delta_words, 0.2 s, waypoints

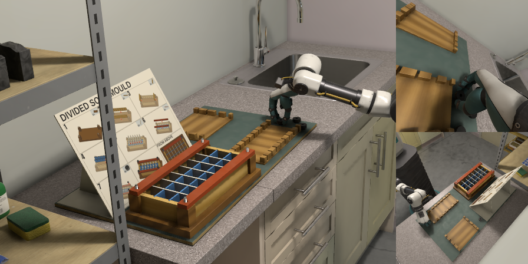R 227 783 1913, 0 100 0, -59 0 81, 18, tips 15 30 124, 24 62 126, 6 63 125, -10 40 63, -21 39 57. Base. Camera 815, -2 39 92, 100 6 0

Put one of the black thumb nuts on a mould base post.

R up 17 away 1 ccw 5 close 15t501513496i499492498m500495498r500500499l501500498 B500500500
